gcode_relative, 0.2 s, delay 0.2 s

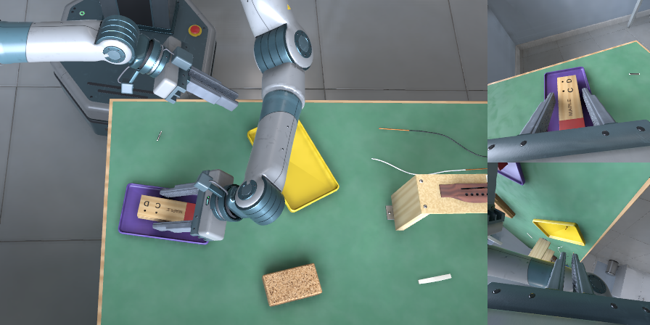R 498 364 121, 8 86 -51, -95 -9 -31, 14. L 724 259 25, -3 -70 -71, -100 4 0, 62. Camera 1007 367 1115, -35 4 -93, -12 99 8

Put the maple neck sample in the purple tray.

T2 G91 G1 X0.2 Y6.7 Z43.7
